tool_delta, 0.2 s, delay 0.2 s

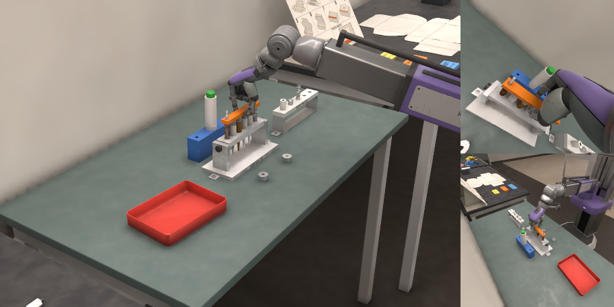R 29 678 1536, 0 100 -1, -82 0 57, 4, tips 15 32 122, 15 66 123, 7 36 87, -9 31 78, -18 32 70. Base. Camera 824, 0 47 89, 100 0 0

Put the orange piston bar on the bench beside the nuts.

R500500485500500500496t501517494i503481495m500496493r500498494l502498493 B500500500
